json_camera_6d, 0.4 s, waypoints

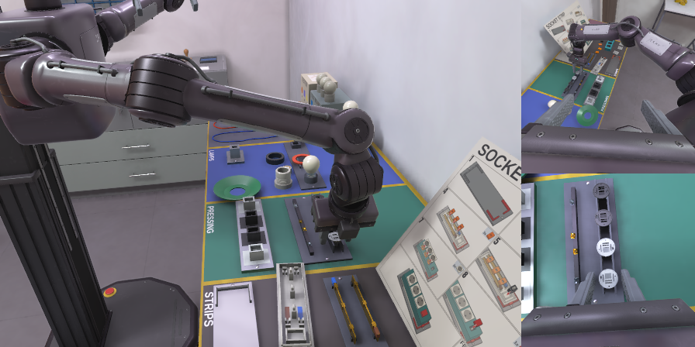R 153 129 785, 0 59 81, 99 -9 7, 42. L -204 -367 842, 30 90 -32, -93 21 -29, 110. Base. Camera 1347, -5 -87 -48
{"right": {"position": [0.153, 0.129, 0.785], "rotation": [-0.115, -0.805, 0.582, 0.993, -0.092, 0.068], "gripper": 0.042}, "left": {"position": [-0.204, -0.367, 0.842], "rotation": [0.193, -0.391, -0.900, -0.933, 0.210, -0.292], "gripper": 0.110}, "base": [0.000, 0.000, 0.000]}

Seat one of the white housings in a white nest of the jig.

{"right": {"position": [0.153, 0.128, 0.785], "rotation": [-0.115, -0.805, 0.582, 0.993, -0.093, 0.068], "gripper": 0.026}, "left": {"position": [-0.204, -0.367, 0.842], "rotation": [0.194, -0.391, -0.900, -0.933, 0.210, -0.293], "gripper": 0.110}, "base": [0.000, 0.000, 0.000]}
